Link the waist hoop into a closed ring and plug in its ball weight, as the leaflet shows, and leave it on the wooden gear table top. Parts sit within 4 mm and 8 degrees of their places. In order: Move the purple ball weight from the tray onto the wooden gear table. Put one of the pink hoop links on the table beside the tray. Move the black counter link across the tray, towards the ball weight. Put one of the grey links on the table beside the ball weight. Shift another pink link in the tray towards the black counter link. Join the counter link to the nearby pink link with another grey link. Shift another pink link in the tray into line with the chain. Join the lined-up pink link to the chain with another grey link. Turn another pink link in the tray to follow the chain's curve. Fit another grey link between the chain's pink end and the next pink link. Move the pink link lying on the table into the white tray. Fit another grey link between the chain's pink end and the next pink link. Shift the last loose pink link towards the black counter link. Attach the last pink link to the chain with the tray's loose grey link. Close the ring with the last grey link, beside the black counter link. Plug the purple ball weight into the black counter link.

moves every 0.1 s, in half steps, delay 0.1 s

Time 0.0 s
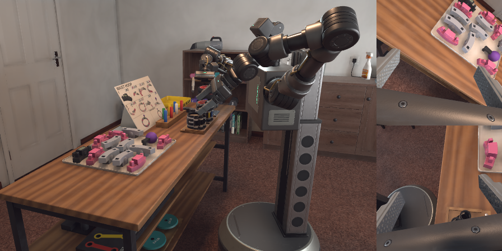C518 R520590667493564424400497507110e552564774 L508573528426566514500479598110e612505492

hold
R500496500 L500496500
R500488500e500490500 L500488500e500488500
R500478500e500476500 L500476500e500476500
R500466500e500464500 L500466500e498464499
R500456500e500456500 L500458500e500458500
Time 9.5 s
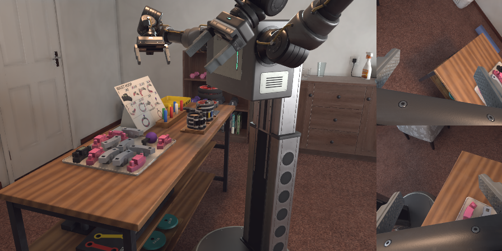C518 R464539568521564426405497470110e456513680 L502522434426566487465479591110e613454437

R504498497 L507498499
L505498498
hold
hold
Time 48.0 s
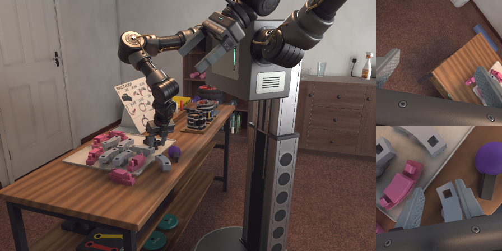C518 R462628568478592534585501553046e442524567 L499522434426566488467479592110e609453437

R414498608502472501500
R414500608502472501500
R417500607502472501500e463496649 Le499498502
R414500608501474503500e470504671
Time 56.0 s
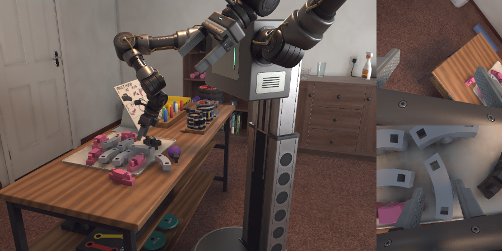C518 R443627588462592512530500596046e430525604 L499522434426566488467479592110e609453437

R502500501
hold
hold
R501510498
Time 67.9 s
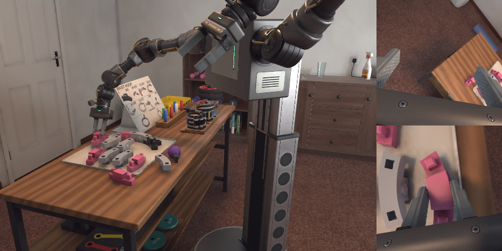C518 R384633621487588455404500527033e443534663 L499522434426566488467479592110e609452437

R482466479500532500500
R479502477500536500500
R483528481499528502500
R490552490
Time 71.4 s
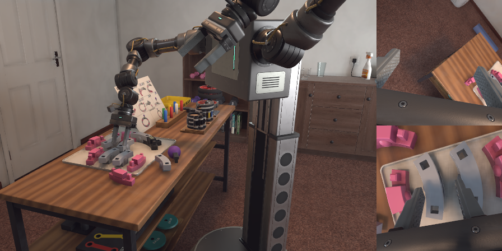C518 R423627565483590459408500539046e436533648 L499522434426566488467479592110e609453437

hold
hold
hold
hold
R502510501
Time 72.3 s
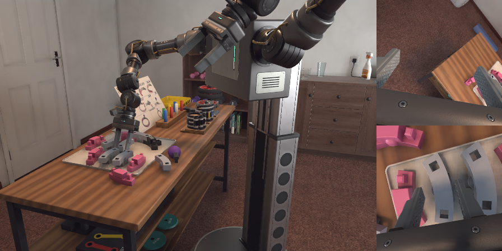C518 R425631563483590459407500538046e435536645 L499522434426566488467479592110e609453437

R499538502500500500500
R500518500
hold
R500502500
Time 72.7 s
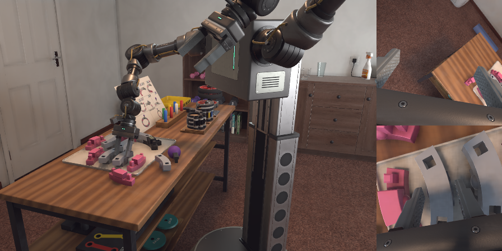C518 R425640563483590459407500538046e436541643 L499522434426566488467479592110e609453437

hold
R500502500500500500460
R500500500500500500460
R500500500500500500460
R500498500500500500461
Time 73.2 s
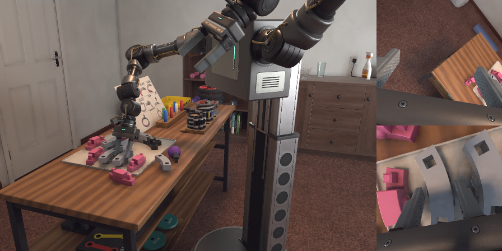C518 R425640563483590459407500538039e436541643 L499522434426566488467479592110e609453437

hold
hold
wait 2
R500484500
R499464502
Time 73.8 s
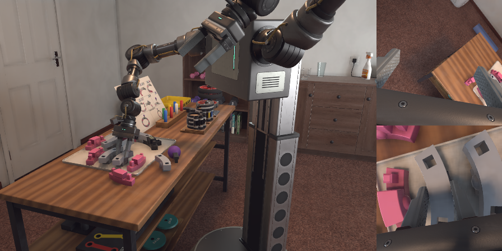C518 R425640563483590459407500538033e436541643 L499522434426566488467479592110e609453437

R498440503
R497430510500504500500
R489444533500512500500
R476468562500524500500
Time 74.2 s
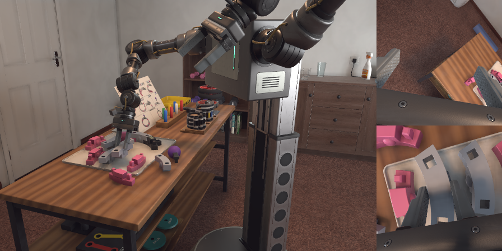C518 R425629564482590459408500539033e435535646 L499522434426566488467479592110e609453437

R460490599500536500500
R448498625500546500500e541484587
R444500641500550500500e549484589
R446500642500552500500e552486587
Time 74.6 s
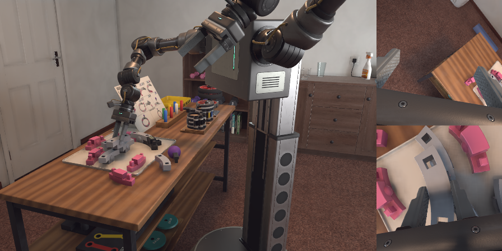C518 R417626584473590465421500561033e441531659 L499522434426566488467479592110e609453437

R447498635500550500500e552492575
R452500622500546500500e544488561
R462500596500534500500
R475500564500522500500
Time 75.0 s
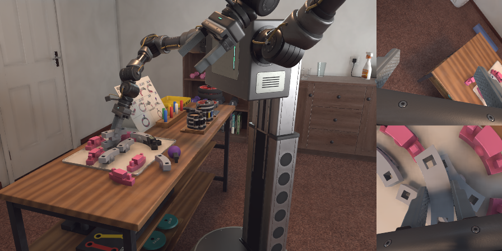C518 R407626609463590475444501583033e450529674 L499522434426566488467479592110e609453437

R489498528502510501500
R497500510
hold
R501500498
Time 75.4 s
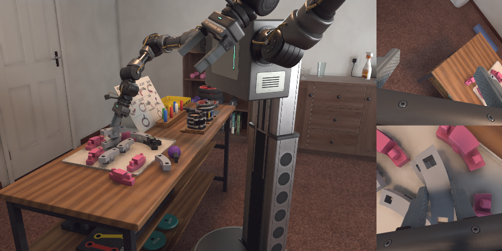C518 R404626615461590478450500587033e453528677 L499522434426566488467479592110e609453437

hold
R497498505
R491498516
R480500535
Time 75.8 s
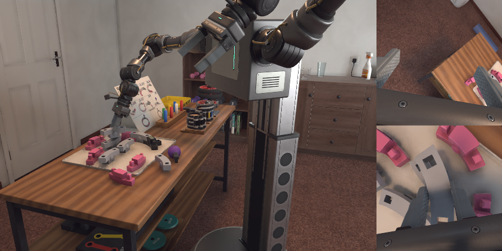C518 R404626615462590478450500586033e453528677 L499522434426566488467479592110e609453437

R468500558
R460502572
R461504570
R470514554
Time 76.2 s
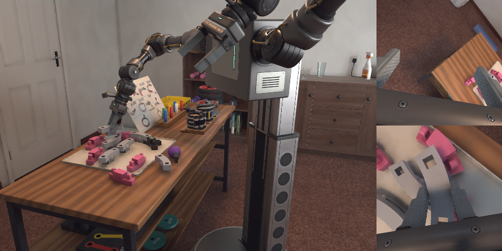C518 R397627628462590478450500586033e457528682 L499522434426566488467479592110e609453437

R482526531
R492532514
R498528503
R500518500
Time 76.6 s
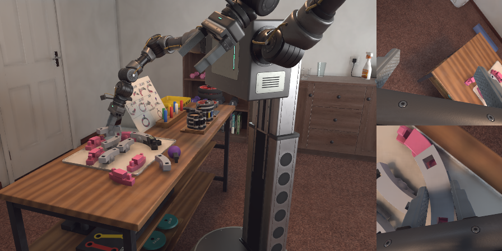C518 R394631632462590478450500586033e457530681 L499522434426566488467479592110e609453437

hold
hold
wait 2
R500502500
R500504500
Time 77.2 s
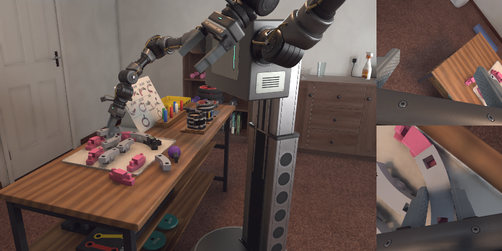C518 R394633632462590478450500586033e456531680 L499522434426566488467479592110e609453437

R500508500
R500510500
R500512500
R500512500
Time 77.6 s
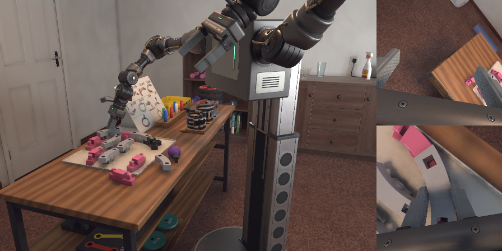C518 R394635632462590478450500586033e456531680 L499522434426566488467479592110e609453437

R502512501
R502512501
R502512501500498500500
R502512501
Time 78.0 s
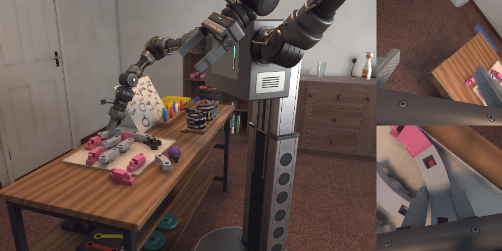C518 R394637632462590478450500586033e456533679 L499522434426566488467479592110e609453437

R500512500
R500510500
R500506500
R502504501500500500513
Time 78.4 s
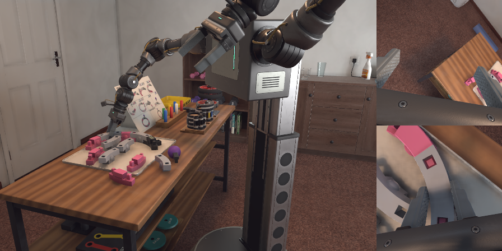C518 R394639632462590477449500586033e455534678 L499522434426566488467479592110e609453437

hold
hold
hold
hold
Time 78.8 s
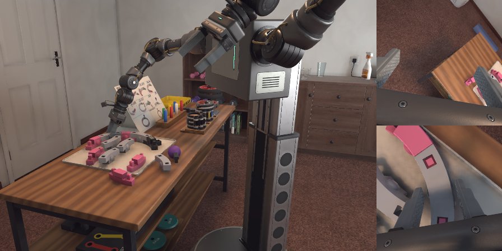C518 R395640632462590477449500586046e455534678 L499522434426566488467479592110e609453437

hold
R500486500e499488502
R500470496
R497446480501492498500
R498436458502484497500
R495446424502472497500
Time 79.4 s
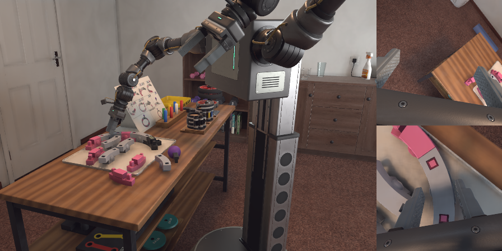C518 R395635631462590477448500585046e455531679 L499522434426566488467479592110e609453437

R494468396503462495500
R492488374505454496500
R490496366506452494500e433494407
R491502364506450494500e432494393
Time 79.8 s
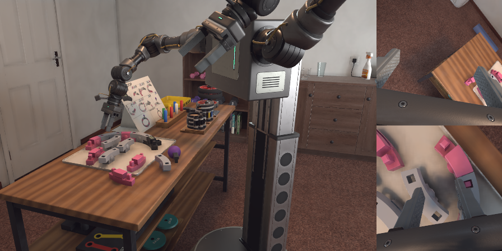C518 R394627613471591471430500571046e448528671 L499522434426566488467479592110e609453437

R490498366506450497500
R494500375506454497500
R495500390505460498500
R495500419504470497500
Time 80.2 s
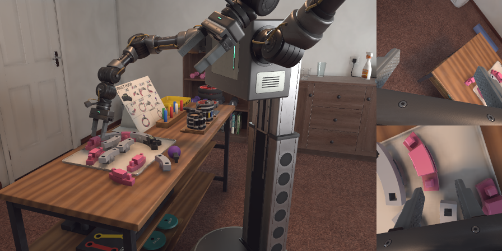C518 R392627587484593468410500544046e436528650 L499522434426566488467479592110e608452437

R497498448503480499500
R498498476
R499500493500496500500
hold
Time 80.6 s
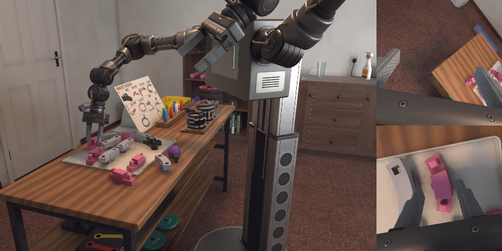C518 R392627575490594468405500530046e432528638 L499522434426566488467479592110e608452437

hold
R500500500
R500504500
R502514501
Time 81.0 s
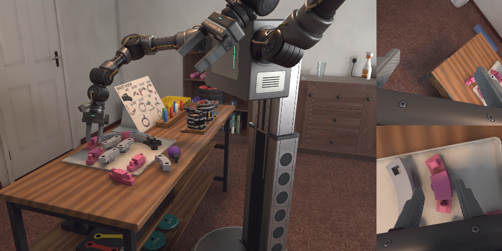C518 R391628575490594467404500530046e432528638 L499522434426566488467479592110e609452437

R502532501
R500552500
R500558500
R500546500
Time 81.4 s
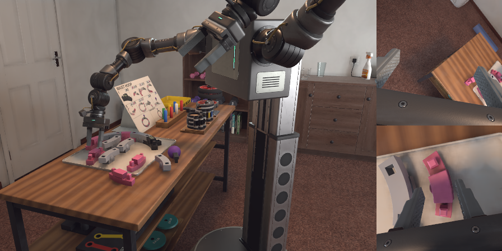C518 R392635575490594467405500530046e432532637 L499522434426566488467479592110e609452437

R500528500
R501514498
hold
hold
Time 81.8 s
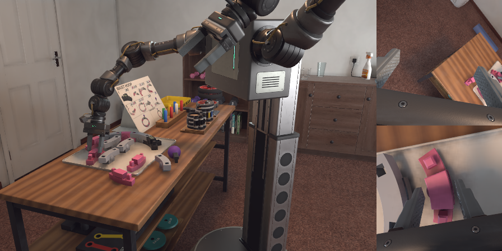C518 R392640575490594467404500530046e433536634 L499522434426566488467479592110e609452437

hold
R499500502500500500460
R501500503500500500460
R502500501500500500460
R500500500500500500467
hold
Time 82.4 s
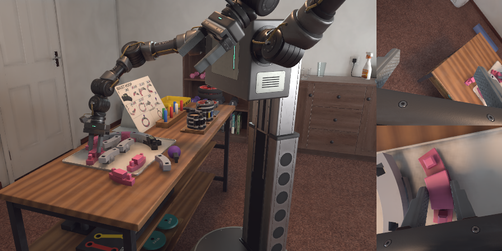C518 R392640575490594467404500530033e433536635 L499522434426566488467479592110e609452437

R500500500
hold
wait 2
R500484500
R500468500
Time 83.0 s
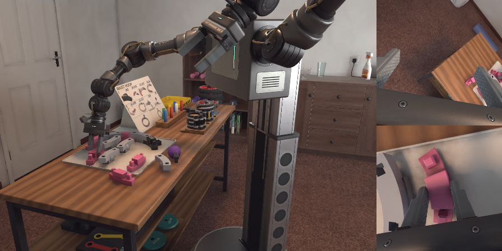C518 R392640575490594467404500530033e433536635 L499522434426566488467479592110e609452437

R498442499
R498430499500494500500
R491438500500480500500
R482462499500460500500
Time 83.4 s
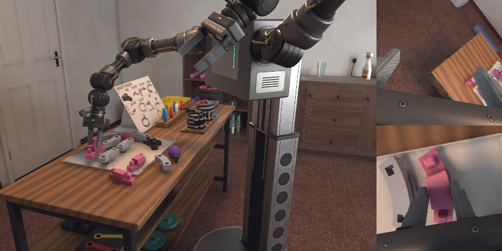C518 R391631575490594467404500529033e432530637 L499522434426566488467479592110e609452437

R473486499501434498500
R462496499500416500500
R462502499500412500500
R463504500500420500500
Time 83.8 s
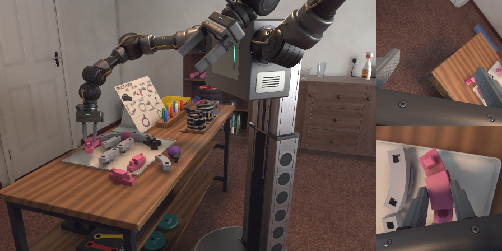C518 R387626575504594466400500490033e430527629 L499522434426566488467479592110e609452437

R476516498500442500500
R484530500499462502500
R495552502
R496560503500494500500
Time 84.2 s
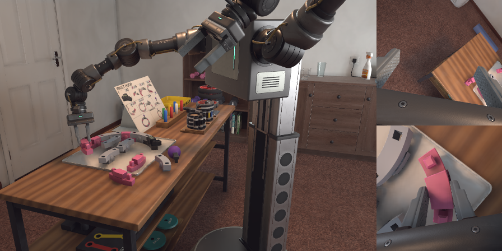C518 R381629575517594470413500450033e430533609 L499522434426566488467479592110e609452437

R500554500
R500536500
R500518500
hold
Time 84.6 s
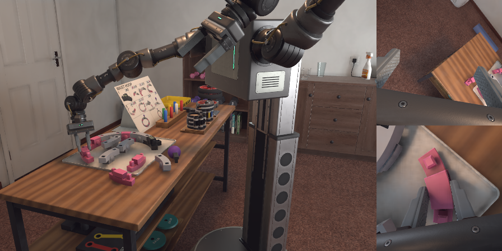C518 R381639575518594471415500448033e433545603 L499522434426566488467479592110e609452437

R500500500499500502500
hold
R500498500
hold
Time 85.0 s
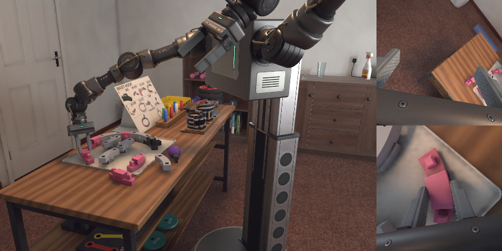C518 R381640575518594471415500448033e434546603 L499522434426566488467479592110e609452437

hold
R500500500500500500513
hold
hold
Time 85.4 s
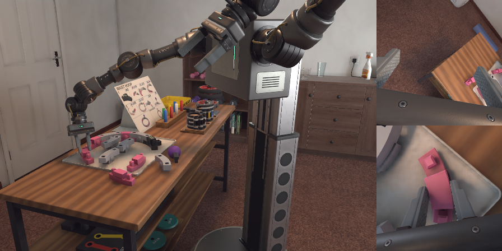C518 R381640575518594471415500448034e433546603 L499522434426566488467479592110e609452437

hold
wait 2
R500484500
R504466500500504500500
R517446498498518499500e477426565
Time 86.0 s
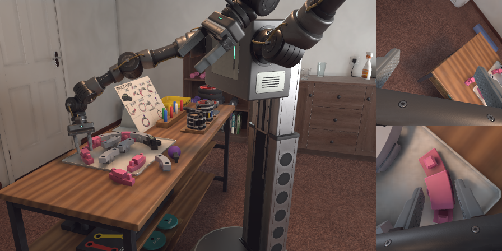C518 R381639575518594471415500448046e433545603 L499522434426566488467479592110e609452437

R541440493495534497500
R561450486493552496500
R574470482490564497500e515494657
R580488480490574497500e536530649
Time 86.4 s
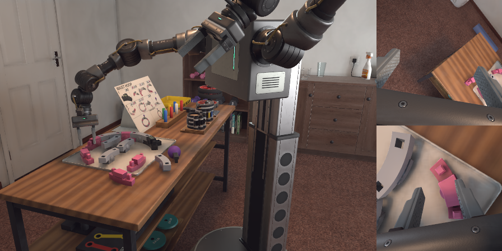C518 R389629573510593464404500472046e431532630 L499522434426566488467479592110e609453437

R584494481487582499500e541540631
R582496480487580499500e543536607
R566496484488562500500
R540496490493538501500
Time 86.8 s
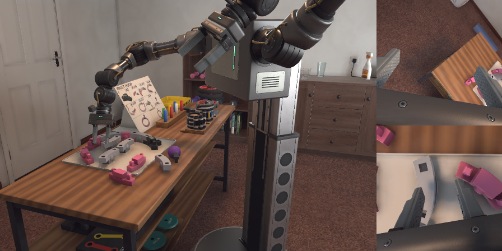C518 R403628570492590457402500518046e437538648 L499522434426566488467479592110e609453437

R519500495497518501500
hold
hold
hold
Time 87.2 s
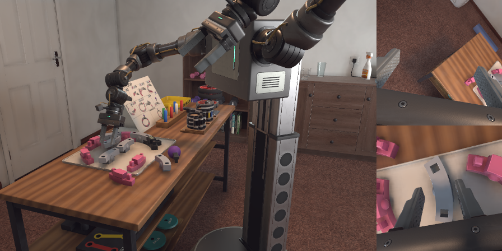C518 R408627569484589457406500535046e439540652 L499522434426566488467479592110e609453437

hold
hold
R502510501
R502524501
R502546501
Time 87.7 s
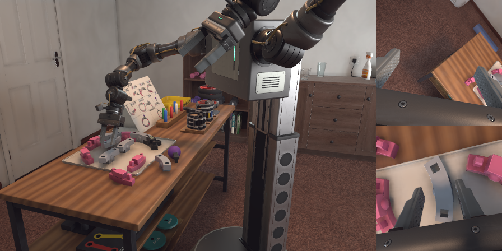C518 R408628569484589456406500534046e439540652 L499522434426566488467479592110e609453437

R499556502
R500552500
R499538502
R500520500
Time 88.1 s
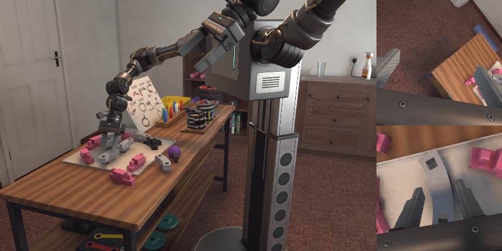C518 R409637569484589457406500534046e440546650 L499522434426566488467479592110e609453437

hold
hold
R500500500
R500500500500500500460
R500500500500500500460
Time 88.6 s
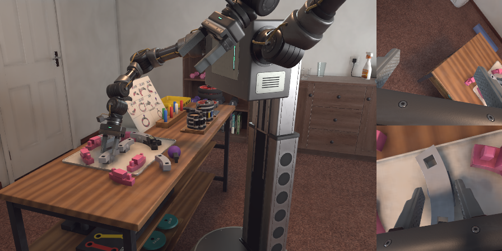C518 R409640569484589457406500534046e440547650 L499522434426566488467479592110e609453437

R500500500500500500460
R500500500500500500461
hold
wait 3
R500486500
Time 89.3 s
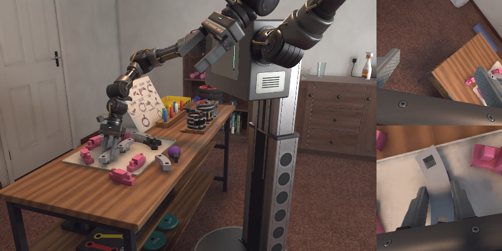C518 R409640569484589457406500534033e440547650 L499522434426566488467479592110e609453437

R500470500
R498444499
R498432503
R492440518500494500500
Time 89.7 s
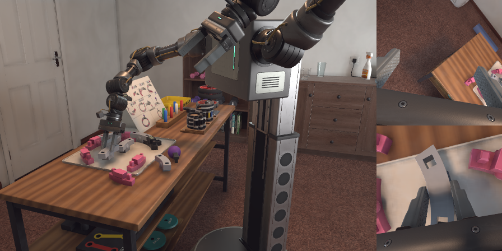C518 R408633569484589456406500534033e440545651 L499522434426566488467479592110e609453437

R483462539501486498500
R467482567501474498500
R456494587500466500500
R450500601500464500500
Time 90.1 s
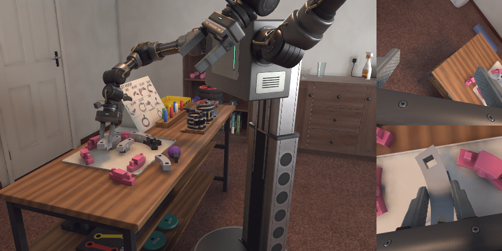C518 R404626578489589455403500523033e440538656 L499522434426566488467479592110e609453437

R454500594498466499500
R462498573500474500500
R477500545500482500500
R489500519
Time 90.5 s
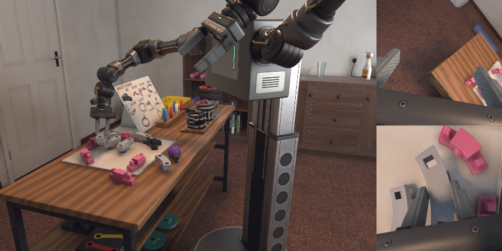C518 R396626594499589453400500503033e442535659 L499522434426566488467479592110e609453437

hold
hold
hold
R488500500
R472500500
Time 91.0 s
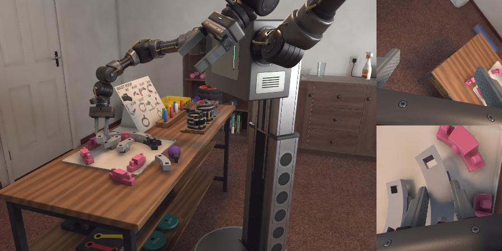C518 R394626596500589454400500501033e441535659 L499522434426566488467479592110e609453437

R445500499500498500500
R426500502
R419504501
R427510500502500501500
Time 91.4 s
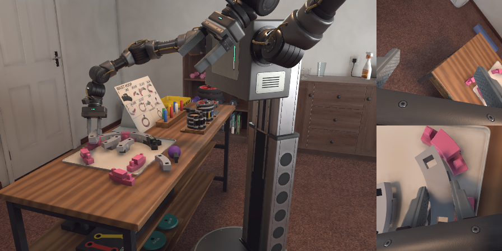C518 R384626596501588453400501500033e437535651 L499522434426566488467479592110e609453437

R450520499
R472528500
R492530502
R499524502
